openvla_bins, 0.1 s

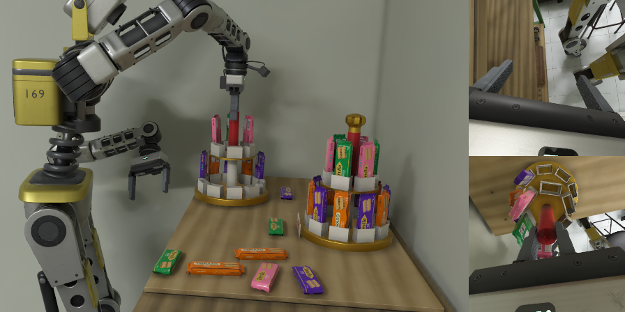R 0 -119 1465, -4 98 20, -7 20 -98, 29. L -265 112 1535, 4 89 -45, -91 22 36, 110. Base. Camera 1292, 4 -98 -20

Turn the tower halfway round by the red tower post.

128 128 128 128 128 128 48 128 128 128 128 128 128 255 128 128 128
